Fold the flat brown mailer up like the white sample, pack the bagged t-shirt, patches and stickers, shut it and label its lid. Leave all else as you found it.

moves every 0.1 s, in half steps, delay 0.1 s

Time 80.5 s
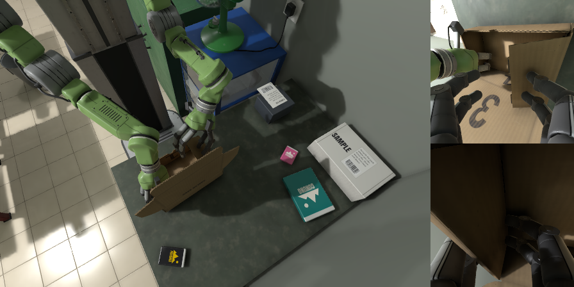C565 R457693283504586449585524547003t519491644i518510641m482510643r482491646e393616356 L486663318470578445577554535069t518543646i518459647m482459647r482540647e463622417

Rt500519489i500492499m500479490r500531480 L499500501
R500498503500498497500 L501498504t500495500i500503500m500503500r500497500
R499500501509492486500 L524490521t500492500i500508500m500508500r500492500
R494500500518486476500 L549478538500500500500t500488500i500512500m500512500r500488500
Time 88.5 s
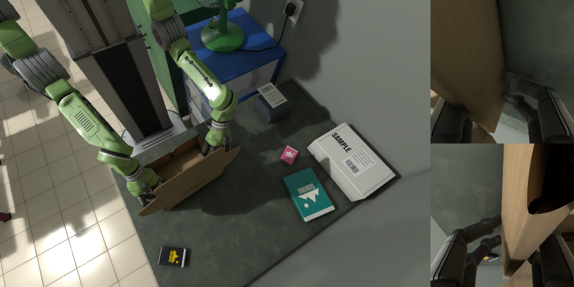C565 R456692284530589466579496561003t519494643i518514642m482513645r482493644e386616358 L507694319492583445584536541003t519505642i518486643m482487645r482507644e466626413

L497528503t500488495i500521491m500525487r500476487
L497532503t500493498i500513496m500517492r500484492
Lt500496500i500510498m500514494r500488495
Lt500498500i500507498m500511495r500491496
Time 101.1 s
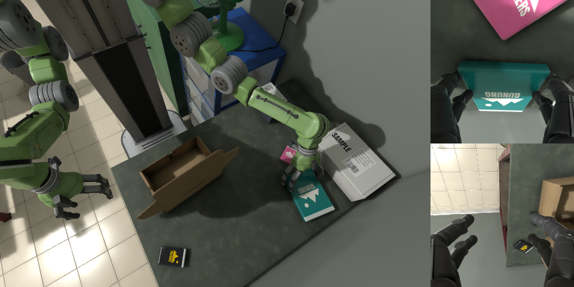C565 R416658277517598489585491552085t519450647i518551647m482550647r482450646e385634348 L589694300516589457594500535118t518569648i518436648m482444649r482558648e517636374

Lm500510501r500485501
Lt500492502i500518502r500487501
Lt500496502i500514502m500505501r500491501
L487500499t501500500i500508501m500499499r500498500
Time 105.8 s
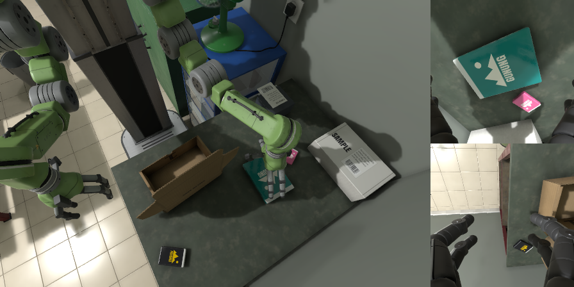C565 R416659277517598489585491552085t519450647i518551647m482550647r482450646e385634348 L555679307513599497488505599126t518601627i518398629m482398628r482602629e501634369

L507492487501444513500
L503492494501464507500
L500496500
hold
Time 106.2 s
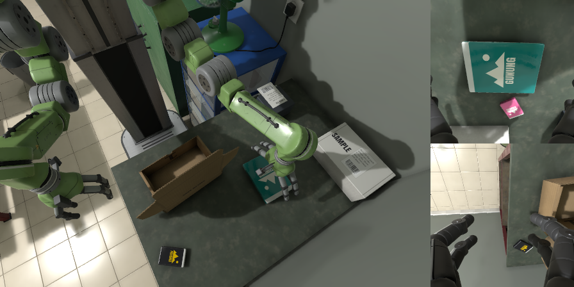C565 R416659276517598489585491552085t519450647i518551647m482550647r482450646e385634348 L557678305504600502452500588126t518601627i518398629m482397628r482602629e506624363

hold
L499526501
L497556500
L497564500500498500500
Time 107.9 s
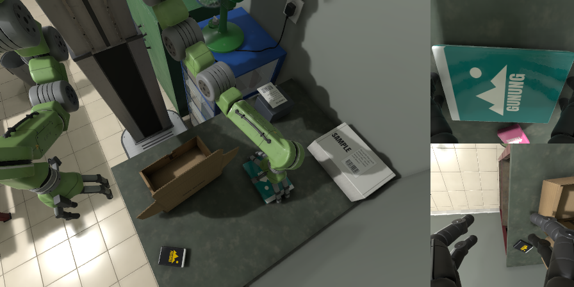C565 R416659277517598489585491552085t519450647i518551647m482550647r482450646e385634348 L557697305504600502451500587126t518595632i518406633m482405633r482595633e506631364

Lt500496504i500505504m500505504r500495504
Lt500501500i500500499m500501501r500499500
Lt500498501i500504502m500505503r500496502
Lt500495502i500509504m500510505r500492504
Lt500492504i500512507m500513507r500488507
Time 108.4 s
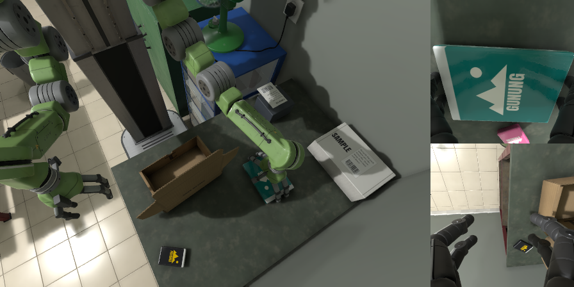C565 R416659277517598489585491552085t519450647i518551647m482550647r482450646e385634348 L557697305504600502451500587126t518593634i518409635m482409635r482592635e506631364

Lm500512506
Li500509505
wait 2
L499468504m500508504
L499436504
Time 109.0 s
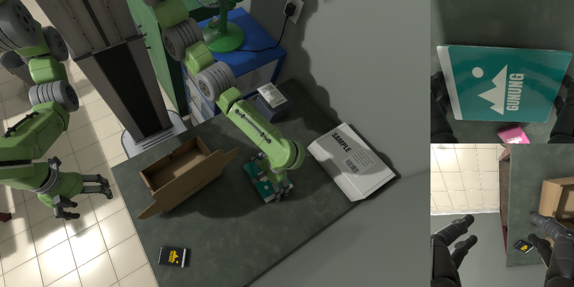C565 R416659277517598489585491552085t519450647i518551647m482550647r482450646e385634348 L557697305504600503451500587126t518589636i518413638m482413637r482589637e506631364

L500418500t500496502e501478499
L499418501
L497418503
L499422510500502500500
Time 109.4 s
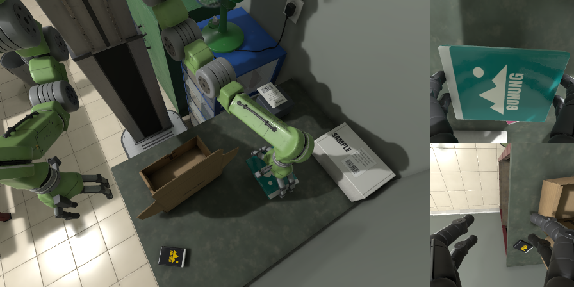C565 R416658277517598489585491552085t519450647i518551647m482550647r482450646e385634348 L557680305504600502451500587126t518588637i518414638m482414638r482587638e506627364

L498438538500510500500
L498456569501518501500
L500474593501524501500
L498486603500528500500
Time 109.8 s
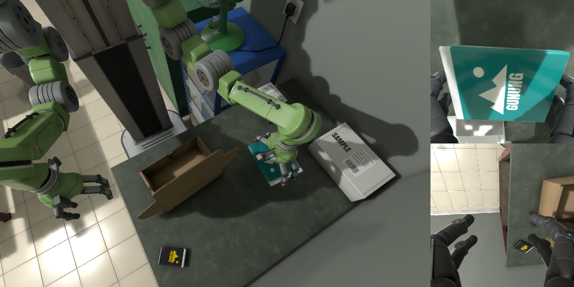C565 R416659276517598489585491552085t519450647i518551647m482550647r482450646e385634348 L557668315505600501459501591126t518587637i518415639m482415638r482587638e505624369

L491494607501532501500
L483496605501534501500
L463496596503540500500
L443498585503546500500
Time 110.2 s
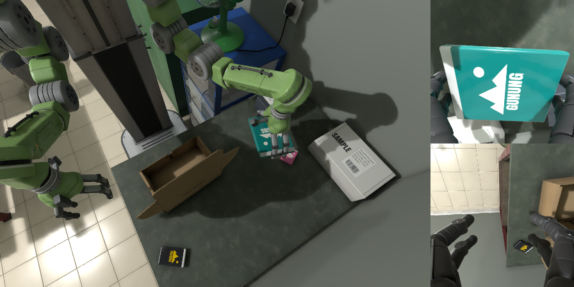C565 R416658277517598489585491552085t519450647i518551647m482550647r482450646e385634348 L554667337505600499482501598126t518587637i518415639m482415639r482586638e498630384

L422498563503550500500
L407500542501552501500
L398502517503550503500
L397502495503546503500e443494534
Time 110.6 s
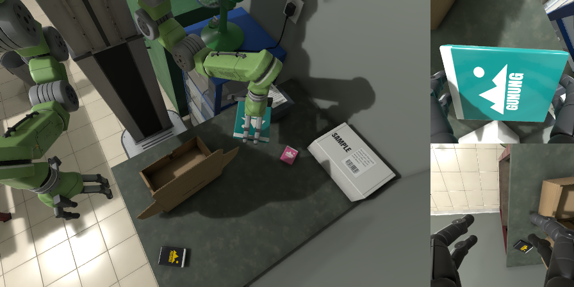C565 R416658277517598489585491552085t519450647i518551647m482550647r482450646e385634348 L537666349506600498519501598126t518587637i518416639m482415639r482586639e484634397

L400504473503540503500e458498520
L405504456501536501500t500497501
L412506443500532503500
L418504435500528503500
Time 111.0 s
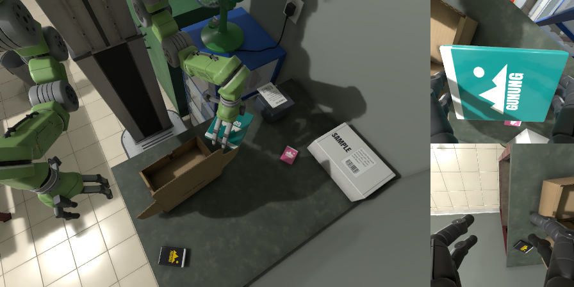C565 R416659277517598489585491552085t519450647i518551647m482550647r482450646e385634348 L517667342506600497547500588126t518586637i518416639m482415639r482586639e474635402

L418504432500526503500
L418502432499526501500
L418502432499524501500t500498502r500495502
L420502433499524501500
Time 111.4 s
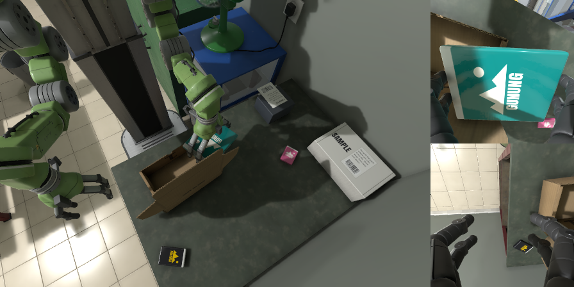C565 R416659277517598489585491552085t519450647i518551647m482550647r482450646e385634348 L500667327505600497563499578126t518586637i518416639m482415639r482586639e472634397

L421502432499526501500
L422504433499526501500
L427512438499522501500
L438524449499518501500
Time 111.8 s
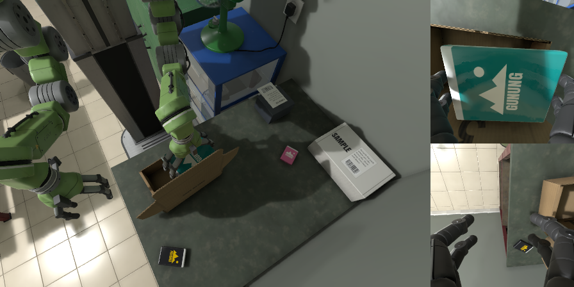C565 R416659276517598489585491552085t519450647i518551647m482550647r482450646e385634348 L483668312504600497576499565126t518586638i518416639m482415639r482585639e470633387

L463544472499512501500e492518486
L489560491e496526504
L500568503
L501566504
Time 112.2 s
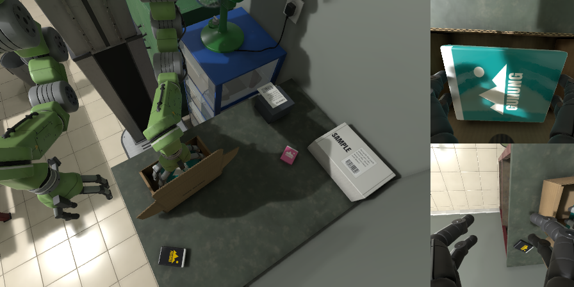C565 R415659276517598489585491552085t519450647i518551647m482550647r482450646e385634348 L476679307503600497581499559126t518586638i518416639m482415639r482585639e468636383

L501564501
L501562501
L499550501
L500534503
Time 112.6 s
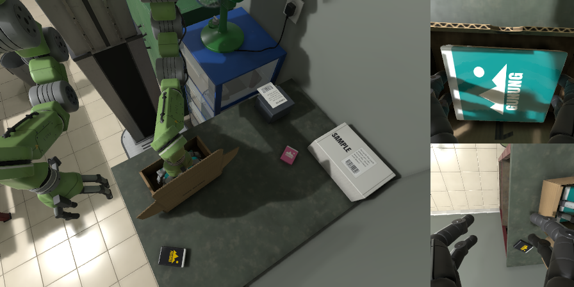C565 R416659276517598489585491552085t519450647i518551647m482550647r482450646e385634348 L476693307503600497580500559126t518586638i518416639m482415639r482585639e468643384

L500518503
hold
hold
hold
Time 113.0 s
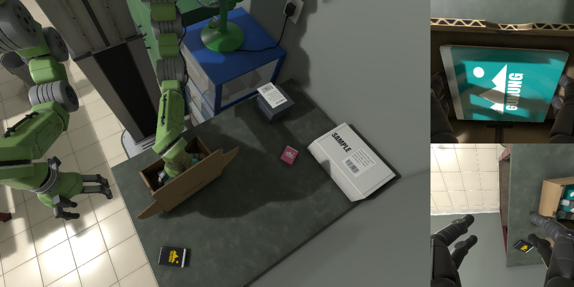C565 R416659276517598489585491552085t519450647i518551647m482550647r482450646e385634348 L476696307503600496580500559126t518586638i518416639m482415639r482585639e467645385

Li500502502m500504502r500497502
Lt500499500i500501500m500501500r500499500
Lt500501500i500500499m500499500r500501500
Lt500502499i500499499m500498499r500501499
Lt500502499i500498499m500498499r500502499
Lt500503497i500497498m500498498r500502498
Lt500506495i500493497m500493497r500508496
Lt500509493i500489494m500490494r500510494
Li500490495m500490495r500510495
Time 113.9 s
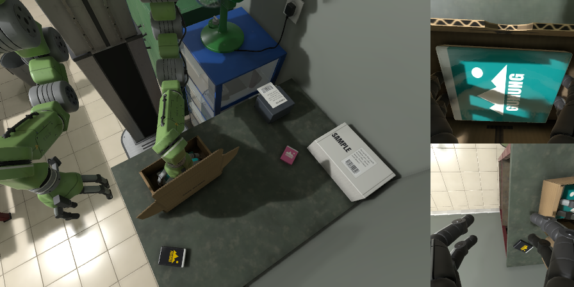C565 R416659276517598489585491552085t519450647i518551647m482550647r482450646e385634348 L476696307503600496580500559126t518590635i518411636m482411636r482590636e467646385

Lt500505496i500493496m500494496r500506496
hold
Lm500499499
L500496503m500499499
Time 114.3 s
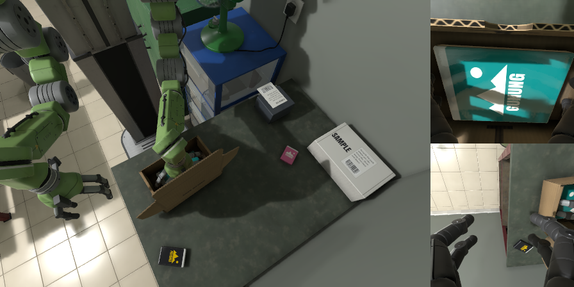C565 R416659276517598489585491552085t519450647i518551647m482550647r482450646e385634348 L476696307503600496580500559126t518598629i518400631m482401631r482599631e467646385

L500476503
L499452501
L500428500
L501410501
